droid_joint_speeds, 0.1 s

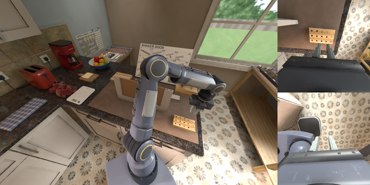R joints -46 -40 -32 127 141 -96 -160, 201 -331 1126, -1 0 -100, 0 -100 0, 32. L joints 15 24 27 93 -31 73 66, 468 232 1089, -1 -1 -100, 70 -71 0, 18. Torso joints 577. Base. Head 65 45. Camera 6 74 1594, 30 64 -70, 91 -42 0

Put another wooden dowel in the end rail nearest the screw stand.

[0.00, 0.00, 0.00, 0.00, 0.00, 0.00, 0.00, 0.71, -0.22, 0.55, -0.16, -0.02, -0.26, -0.41, 0.34, 0.83, 0.000, 0.000, 0.000, 0.00, 0.00, 0.00]
